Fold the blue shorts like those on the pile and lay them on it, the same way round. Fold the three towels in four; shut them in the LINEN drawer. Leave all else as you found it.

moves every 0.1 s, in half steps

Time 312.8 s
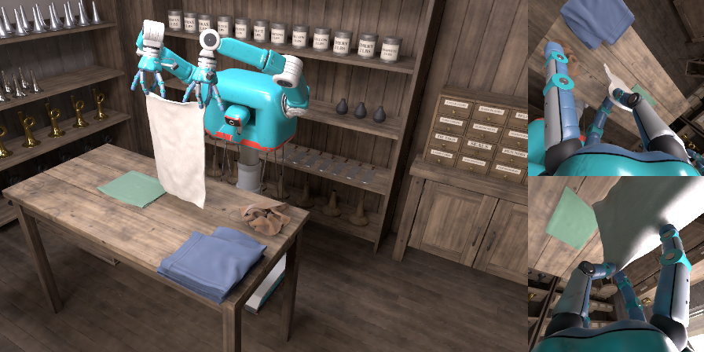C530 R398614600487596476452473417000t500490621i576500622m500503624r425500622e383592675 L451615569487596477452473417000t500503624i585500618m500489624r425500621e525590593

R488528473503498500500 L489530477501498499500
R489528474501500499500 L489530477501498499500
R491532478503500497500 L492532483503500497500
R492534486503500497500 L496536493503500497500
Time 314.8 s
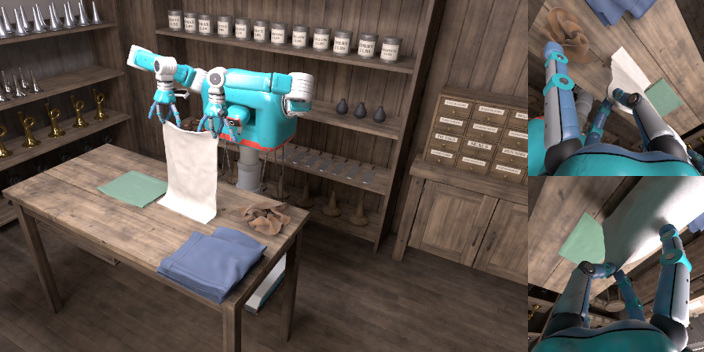C530 R407648615492599486451484414000t500490621i576500622m500503624r425500622e369604680 L461650585494599489451487414000t500503624i585500618m500489624r425500621e536601584

R517526530 L516528529e513500499
R517528530e490500512 L516528529e513500499
R517528530497500500500 L516526529
R517526530 L516526529501500499500
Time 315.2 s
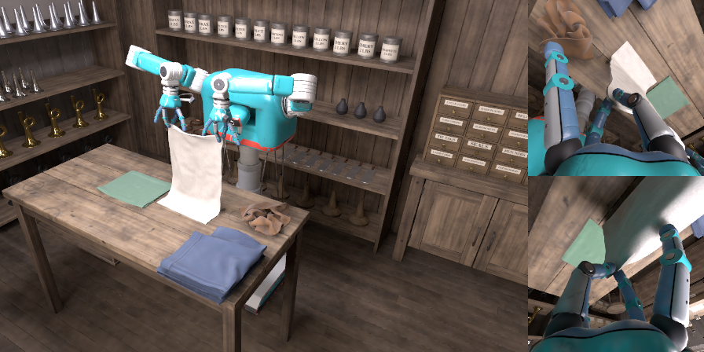C530 R411655621492599485451483414000t500490621i576500622m500503624r425500622e367604683 L464656591494599490451488414000t500502624i585500618m500489624r425500621e539601583

R517528530 L516526529
R517528530 L516528529
R517526530 L517528530
R517526530499500501500 L517526530
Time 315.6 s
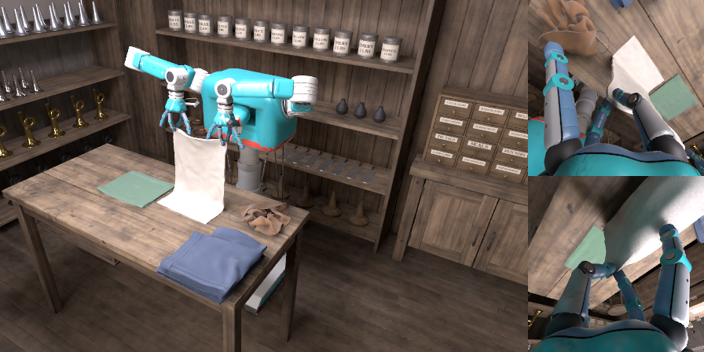C530 R414661627492599485451483414000t500490621i576500622m500503624r425500622e365606684 L467663597495599490451489413000t500502624i585500618m500489624r425500621e540603582

R517528530 L516526529
R517528530 L516528529501500499500
R517528530 L516528529
R517528530499498501500 L516528529
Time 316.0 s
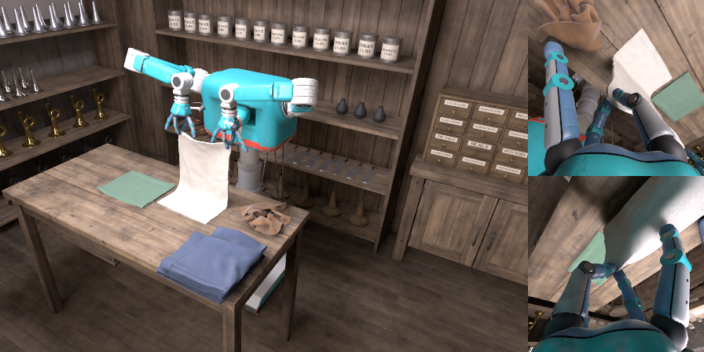C530 R417668633491598484451482415000t500490621i576500622m500503624r425500622e364608684 L471669603495599491451489413000t500502624i585500618m500489624r425500621e540604582

R517526530 L516526529
R517526530 L517526530503500500500
R517528530 L517528530
R517528530 L516528529
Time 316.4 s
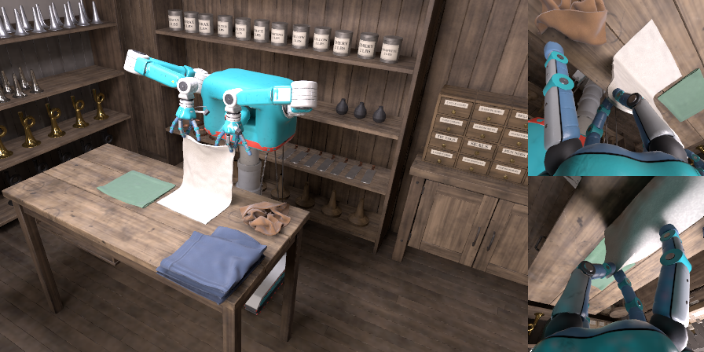C530 R421675639490598483452481414000t500490621i576500622m500503624r425500622e364609683 L474676609495600492452490413000t500502624i585500618m500489624r425500621e540606581

R517528530497500500500 L516528529
R516526529e507504490 L516526529
R516524526 L515524527501502499500
R513520523 L513520523e489502500
